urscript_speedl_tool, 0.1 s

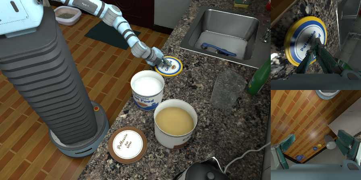R -621 587 246, 0 100 0, 95 0 31, 120. L 134 776 797, 66 70 27, 64 -71 29, 0. Camera 1713, -4 78 62, 100 6 0

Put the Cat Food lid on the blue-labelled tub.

speedl(in_tool([0.000, 0.000, 0.000, 0.00, 0.00, 0.00]), a=5) # right
rq_move(0) # right
speedl(in_tool([0.103, -0.062, -0.060, 0.00, 0.00, 0.00]), a=5) # left
rq_move(255) # left
